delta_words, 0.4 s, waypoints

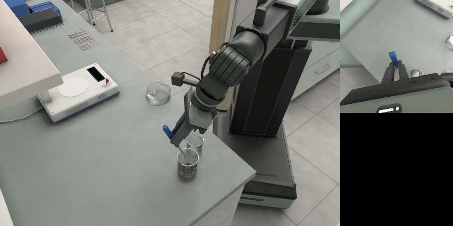R 9 581 467, -43 90 1, 0 -1 100, 15. Camera 767, -1 72 69, 100 1 0

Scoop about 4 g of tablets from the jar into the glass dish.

R right 12 up 20 away 6 tipaway 1 cw 14 tipleft 9 close 15
